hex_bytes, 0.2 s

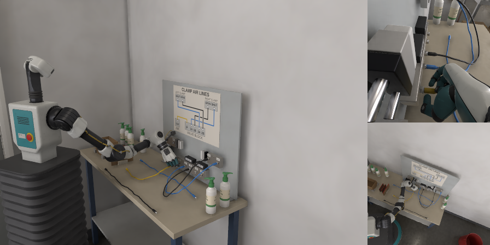R -44 748 1769, 39 86 31, 36 17 -92, 9, tips 17 30 107, 18 64 108, 6 43 70, -10 41 63, -21 39 57. Base. Camera 809, 0 26 97, 100 0 0

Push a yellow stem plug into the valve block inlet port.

800800800800800800D8880E7FD7EE80A7FC8018007FD81E8017FD8198008008007FD8027FF
